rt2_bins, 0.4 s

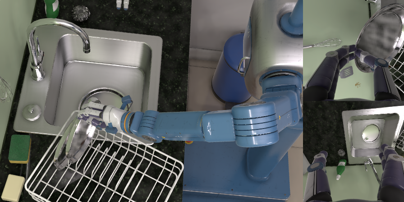R 580 -200 533, 0 0 -100, 1 100 0, 126, tips 0 -75 146, 12 74 147, -12 74 147. L 654 270 513, 85 -28 -44, -40 20 -89, 0, tips 0 13 144, 12 0 145, -12 0 145. Camera 518 914 1842, -4 -47 -88, -99 -8 8

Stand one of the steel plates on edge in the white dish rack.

0 128 128 128 128 128 128 0 128 128 128 128 128 128 128 128 128 126 129 110 144 106 112 254 128 128 128 128 128 128 128 128 128
